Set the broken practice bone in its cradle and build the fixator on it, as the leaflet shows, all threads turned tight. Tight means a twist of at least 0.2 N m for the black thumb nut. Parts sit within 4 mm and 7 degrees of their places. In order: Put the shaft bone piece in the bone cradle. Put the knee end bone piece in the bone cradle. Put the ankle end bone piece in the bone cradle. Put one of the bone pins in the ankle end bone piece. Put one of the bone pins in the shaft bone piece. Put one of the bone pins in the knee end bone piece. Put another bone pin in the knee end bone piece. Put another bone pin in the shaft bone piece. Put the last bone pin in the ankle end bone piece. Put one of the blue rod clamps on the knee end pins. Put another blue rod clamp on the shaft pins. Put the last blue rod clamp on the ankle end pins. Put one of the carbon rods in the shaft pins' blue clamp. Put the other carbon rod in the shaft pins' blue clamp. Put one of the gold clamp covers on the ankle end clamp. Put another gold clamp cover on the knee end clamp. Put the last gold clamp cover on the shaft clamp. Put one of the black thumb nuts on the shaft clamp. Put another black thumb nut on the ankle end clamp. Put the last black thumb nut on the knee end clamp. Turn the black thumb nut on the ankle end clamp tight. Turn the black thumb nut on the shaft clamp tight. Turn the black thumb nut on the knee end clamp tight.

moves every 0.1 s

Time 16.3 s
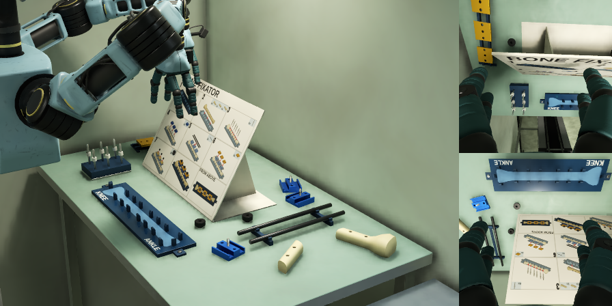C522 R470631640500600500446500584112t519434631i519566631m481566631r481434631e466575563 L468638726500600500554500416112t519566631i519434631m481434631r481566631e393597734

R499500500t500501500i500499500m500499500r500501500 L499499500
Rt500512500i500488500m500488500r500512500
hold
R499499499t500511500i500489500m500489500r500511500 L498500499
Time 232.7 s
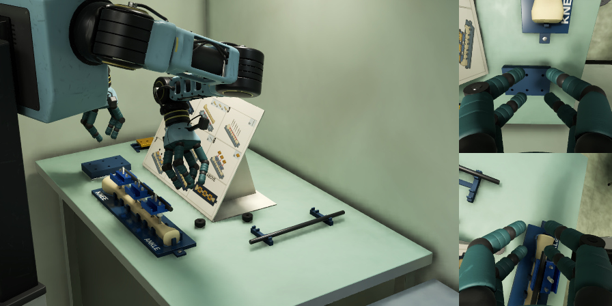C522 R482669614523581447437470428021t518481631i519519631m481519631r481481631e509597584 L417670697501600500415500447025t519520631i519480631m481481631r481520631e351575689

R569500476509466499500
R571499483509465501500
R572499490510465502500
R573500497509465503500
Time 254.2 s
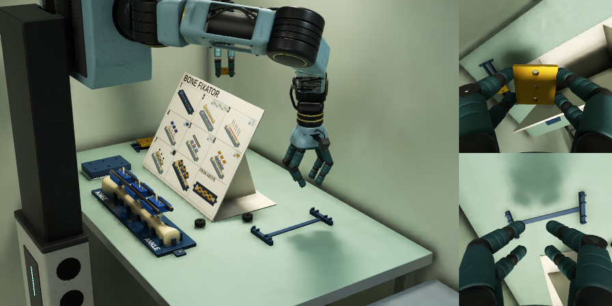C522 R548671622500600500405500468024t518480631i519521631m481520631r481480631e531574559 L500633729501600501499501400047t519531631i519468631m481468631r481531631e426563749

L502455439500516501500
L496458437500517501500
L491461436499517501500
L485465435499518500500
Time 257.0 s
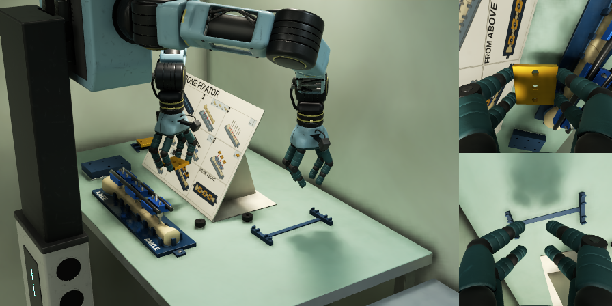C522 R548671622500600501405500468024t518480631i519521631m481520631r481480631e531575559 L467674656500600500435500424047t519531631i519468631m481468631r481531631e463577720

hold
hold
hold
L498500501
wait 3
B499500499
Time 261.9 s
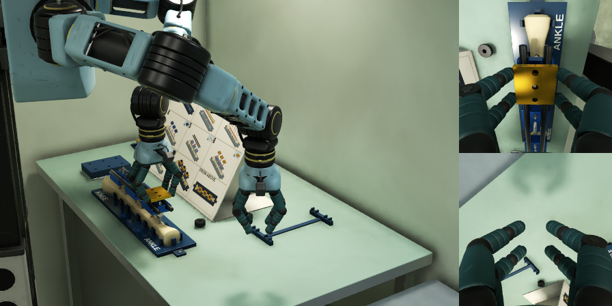C522 R517671565500600501400500501024t518480631i519521631m481520631r481480631e481575511 L459678620501600500414501448047t519531631i519468631m481468631r481531631e470580682

L498506500
L497506500
L496507499
L496506499
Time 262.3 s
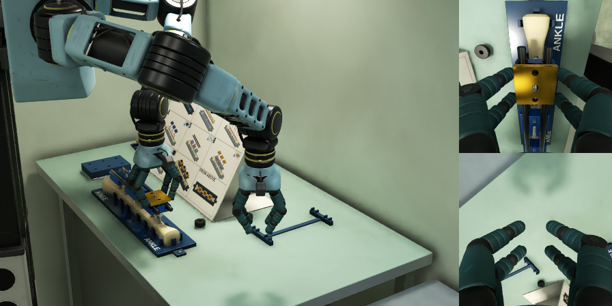C522 R517671565500600501400500501024t518480631i519521631m481520631r481480631e481575511 L459681619501600501415501448047t519531631i519468631m481468631r481531631e470582681

L497505499
L498503500
hold
hold
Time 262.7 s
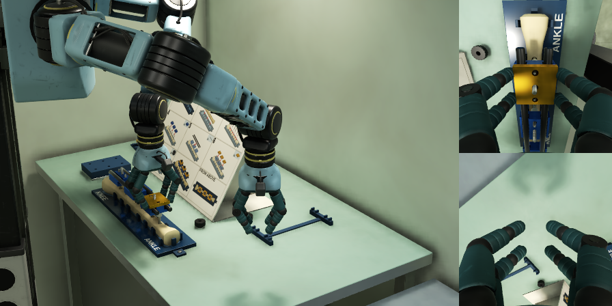C522 R517671565500600501400500501024t518480631i519521631m481520631r481480631e481575511 L458682619501600500414501448047t519531631i519468631m481468631r481531631e470583680

Lm500516497r500484497
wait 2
L498500500
hold
L497500500
hold
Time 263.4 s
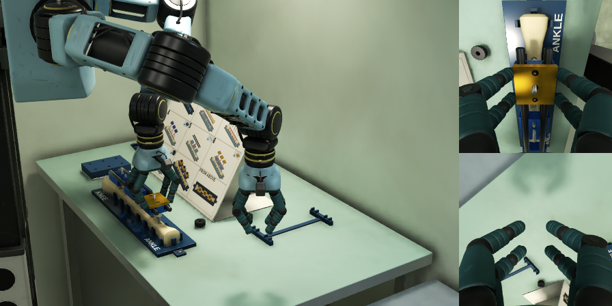C522 R517671565500600501400500501024t518480631i519521631m481520631r481480631e481575511 L458682619501600501414501448047t519531631i519468631m481468631r481531631e470583680

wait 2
Lt500492499i500514497m500512498r500488498
Lt500497499i500505499m500504499r500496499
Lt500501500i500499500m500499500r500501500
Lt500503500i500497500m500497500r500503500
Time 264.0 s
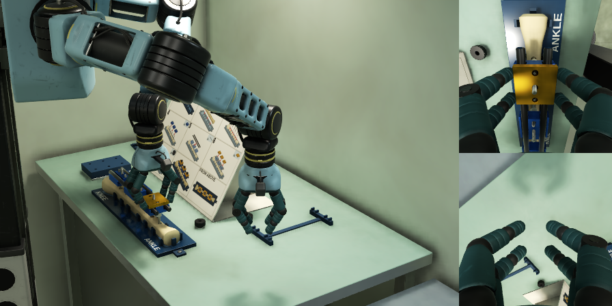C522 R517671565500600501400500501024t518480631i519521631m481520631r481480631e481575511 L458682619501600501414501448049t519532630i519467631m481467631r481533631e470583680

Lt500505500i500495500m500495500r500505500
Lt500512500i500489500m500489500r500512500
Lt500510500i500491500m500491500r500510500
Lt500506500i500494500m500494500r500507500
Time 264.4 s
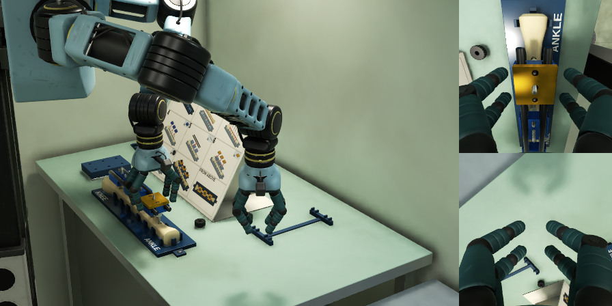C522 R517671565500600501400500501024t518480631i519521631m481520631r481480631e481575511 L458682619501600501414501448069t519543631i519458631m481458631r481542631e470583680

Lr500502500
hold
L499498501
L499488501
L499474501
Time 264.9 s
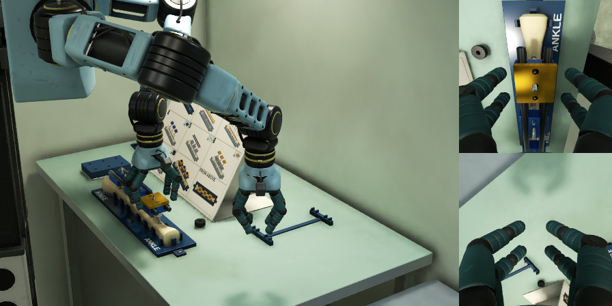C522 R517671565500600501400500501024t518480631i519521631m481520631r481480631e481575511 L458680619501600500415501448070t519543631i519457631m481457631r481543631e470583680

L499456501
L499443500
L499434501
L498429501500500501500
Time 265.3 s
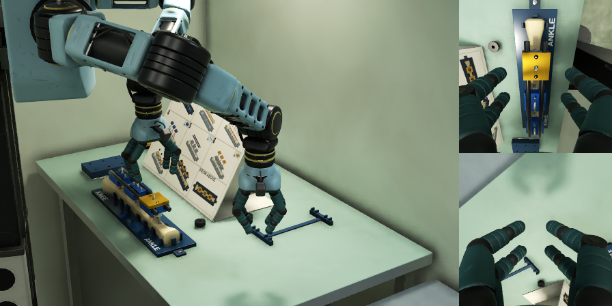C522 R517671565500600501400500501024t518480631i519521631m481520631r481480631e481575511 L458661619501600500415501448070t519543631i519457631m481457631r481543631e470572684

L498427501
L498426501
L498426500
L498426500
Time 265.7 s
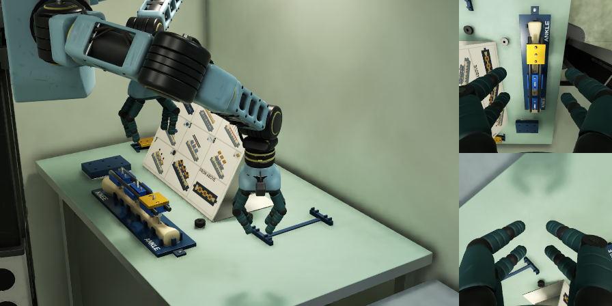C522 R517671565500600501400500501024t518480631i519521631m481520631r481480631e481575511 L458637619501600500415501448070t519543631i519457631m481457631r481543631e467559690

L498426501e487465511
L499426501
L498428501
L498431500
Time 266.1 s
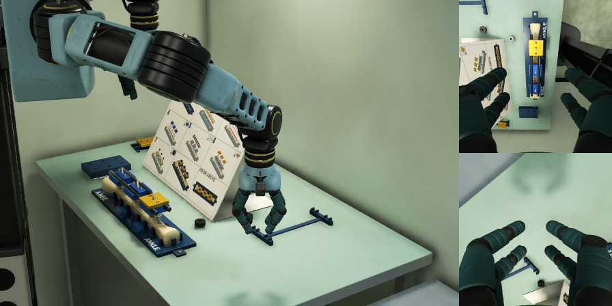C522 R517671565500600501400500501024t518480631i519521631m481520631r481480631e481575511 L458612619501600500415501448070t519543631i519457631m481457631r481543631e463548694

L498441501
L499453501
L499470500
L499485500
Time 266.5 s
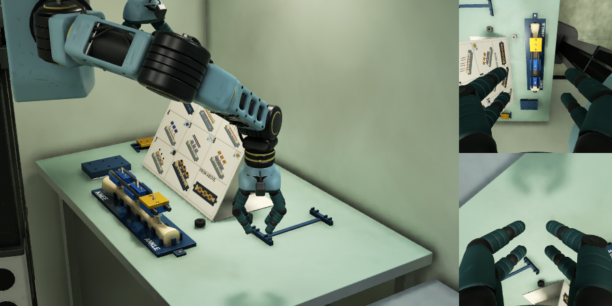C522 R517671565500600501400500501024t518480631i519521631m481520631r481480631e481575511 L458598619500600500415500448070t519543631i519457631m481457631r481543631e460542695

hold
hold
hold
B503499504
B510496517
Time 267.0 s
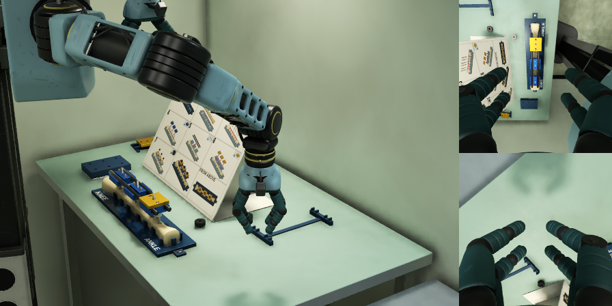C522 R518670566500600501400500501024t518480631i519521631m481520631r481480631e481575511 L458597619500600500415500448070t519543631i519457631m481457631r481543631e460542695

B520491534
B530488551
B538485562
B542484568
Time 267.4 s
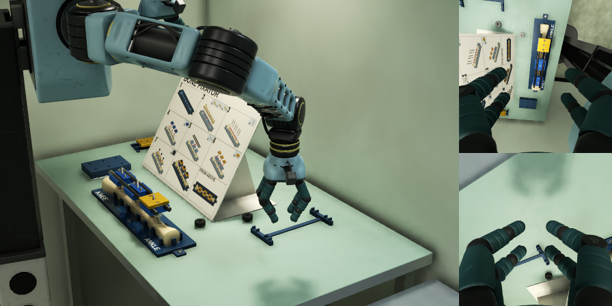C522 R534670580500600501401500488024t518480631i519521631m481520631r481480631e506575522 L468597625500600500422501437070t519543631i519457631m481457631r481543631e460542701

B542484568
B538486562
B530489550
B520493534
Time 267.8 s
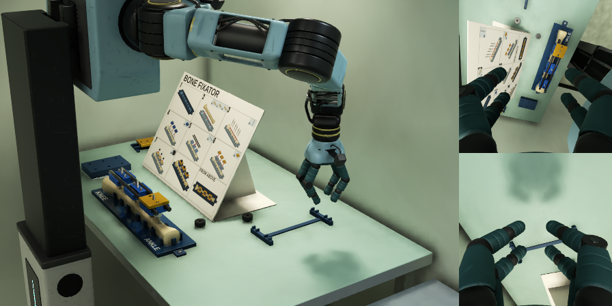C522 R555671603499600500405500470024t518480631i519521631m481520631r481480631e536575540 L483597636500600500435500424070t519543631i519457631m481457631r481543631e459542709

B509497516
hold
hold
hold
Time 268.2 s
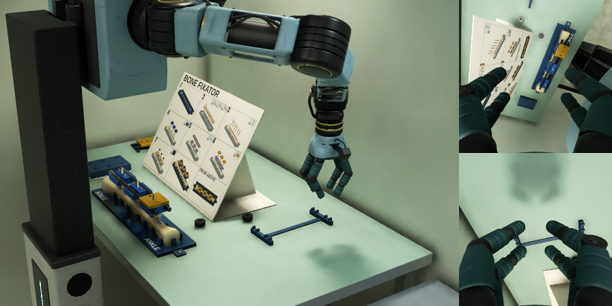C522 R556670607500600501405500467024t518480631i519521631m481520631r481480631e540575543 L482597637500600500437500422070t519543631i519457631m481457631r481543631e459541710

hold
hold
hold
hold
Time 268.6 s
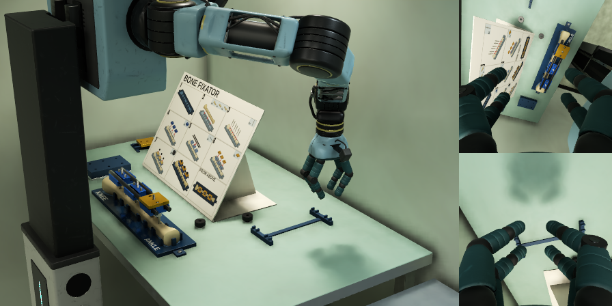C522 R557671607500600501405500467024t518480631i519521631m481520631r481480631e540575544 L484597638500600500437500422070t519543631i519457631m481457631r481543631e459542710

hold
hold
hold
hold
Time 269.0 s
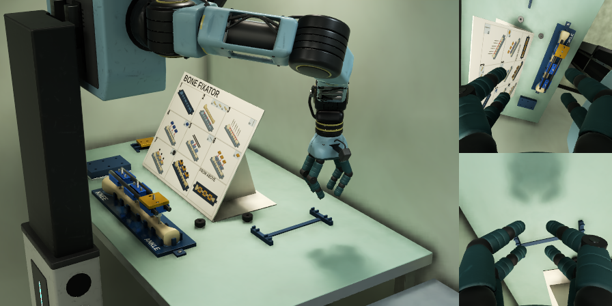C522 R556670607500600501405500468024t518480631i519521631m481520631r481480631e540575543 L483597637500600500437500422070t519543631i519457631m481457631r481543631e459542710

hold
L496500513500497500500
L492499526500494500500
L488499545500489500500
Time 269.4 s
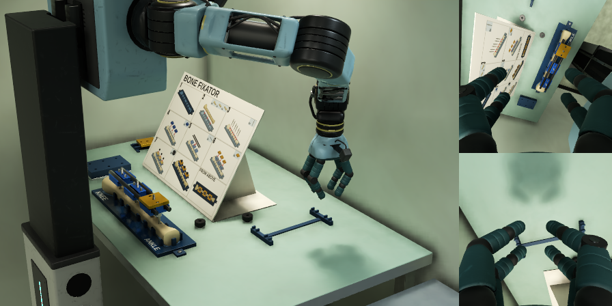C522 R557671607500600501405500467024t518480631i519521631m481520631r481480631e540575544 L483597640500600500439500421070t519543631i519457631m481457631r481543631e457542712

L485499558500486500500
L483500568500484500500
L482501572500483500500e434517540
L482503574501482500500
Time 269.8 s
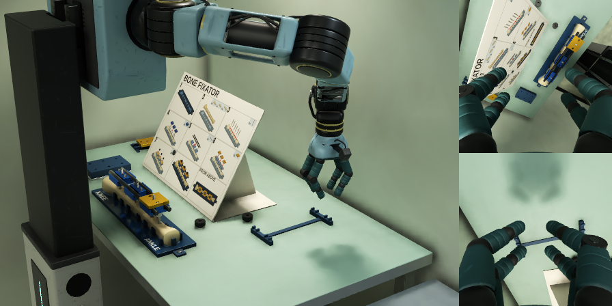C522 R557671607500600501405500467024t518480631i519521631m481520631r481480631e540575544 L478597661500600499453499412070t519543631i519457631m481457631r481543631e439547727

L482505573501482500500
L482509573501482501500
L482512572501482501500
L483516572501482501500
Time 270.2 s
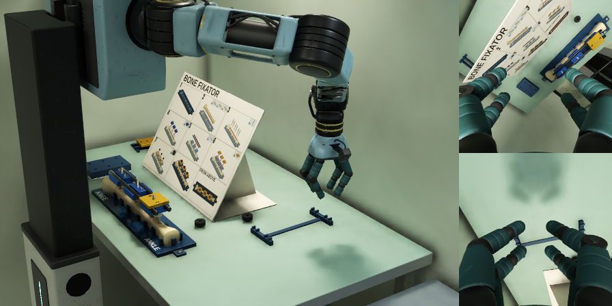C522 R557671607500600501405500467024t518480631i519521631m481520631r481480631e540575544 L473600685500600499472499404070t519543631i519457631m481457631r481543631e415556735

L483520571502483500500
L483523571502483500500
L483526569502483500500
L483529568501483501500
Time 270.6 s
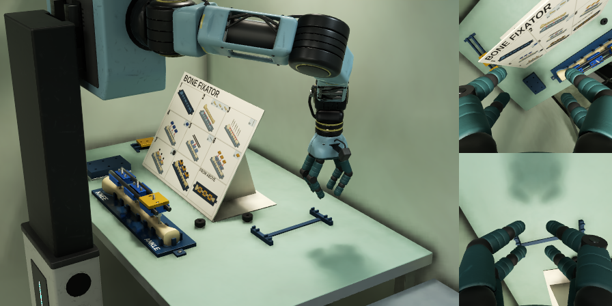C522 R556670607500600501405500467024t518480631i519521631m481520631r481480631e540575544 L468607709501600499492499400070t519543631i519457631m481457631r481543631e396565734

L484532567501484501500
L485535566501484500500
L485537565502484500500
L485540563502485500500
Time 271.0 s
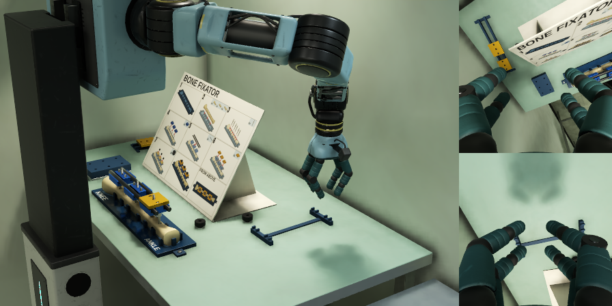C522 R556670607500600501405500467024t518480631i519521631m481520631r481480631e540575544 L463618731500600498511498401070t519543631i519457631m481457631r481543631e387569732

L485541562502485500500
L485543561502485500500
L486545560502485500500
L486548558502486500500
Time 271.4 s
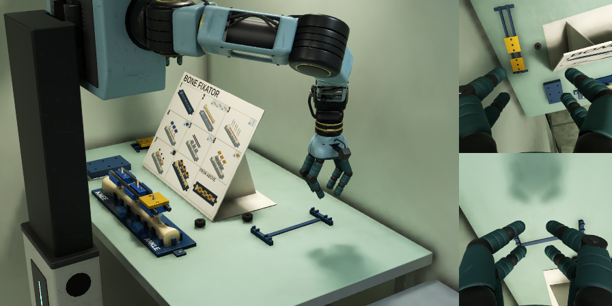C522 R556670607500600501405500467024t518480631i519521631m481520631r481480631e540575544 L459632752500600499528499404070t519543631i519457631m481457631r481543631e385571731

L487551554502487500500
L489556545502489500500
L491562534501492500500e522507508
L495565520e525508508
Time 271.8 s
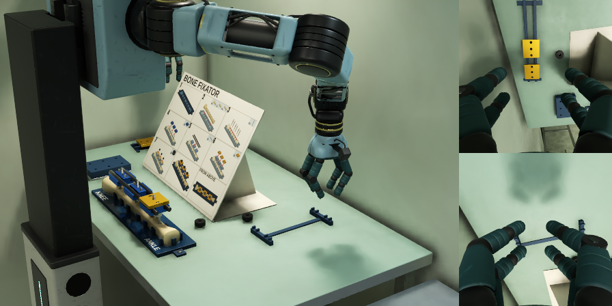C522 R556670607500600501405500467024t518480631i519521631m481520631r481480631e540575544 L455651768499600498540499409070t519543631i519457631m481457631r481543631e391574733

L497564510502498499500
L499563503
L499561500
L500559499
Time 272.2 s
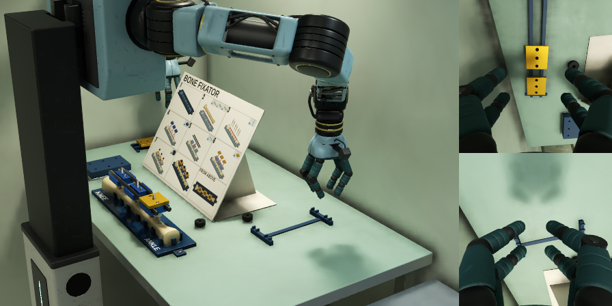C522 R556670607500600501405500467024t518480631i519521631m481520631r481480631e540575543 L455672771500600499542499409070t519543631i519457631m481457631r481543631e399578735

L500555499
L500547498
L500537498
L500523498
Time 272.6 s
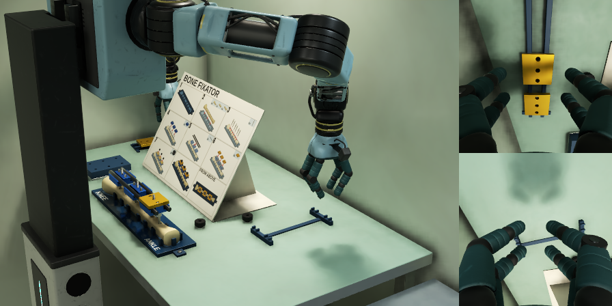C522 R557670607500600501405500467024t518480631i519521631m481520631r481480631e540575544 L455689771500600500542500409070t519543631i519457631m481457631r481543631e407585735

hold
hold
L499500499
hold
hold
